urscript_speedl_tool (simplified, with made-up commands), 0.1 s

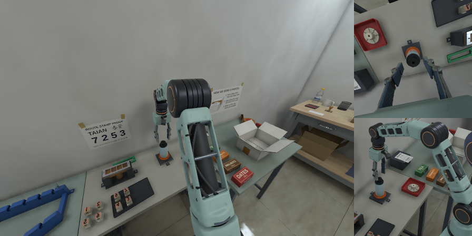R -89 493 591, -2 100 -1, -89 -2 -46, 62. Base. Camera 1541, 0 51 86, 100 0 0

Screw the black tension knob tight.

speedl(in_tool([0.199, 0.031, -0.116, 0.08, 0.03, 0.01]), a=5)
rq_move(66)
set_base([0.000, 0.000, 0.00])
